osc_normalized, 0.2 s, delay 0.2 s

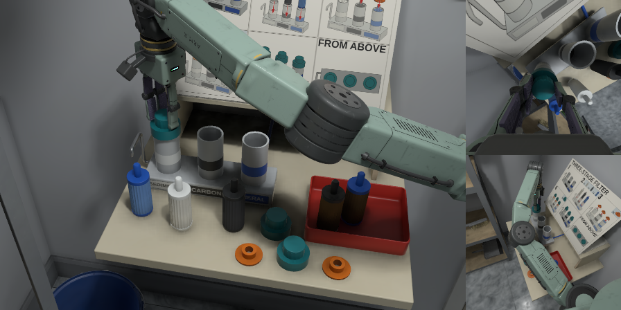R 833 57 170, 0 0 -100, -90 43 0, 38. Base. Camera 398 799 791, 28 -71 -65, -93 -38 1

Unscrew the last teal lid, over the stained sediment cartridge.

[0.002, 0.004, 0.002, 0.000, 0.000, 0.547, 0.20, 0.000, 0.000, 0.000]
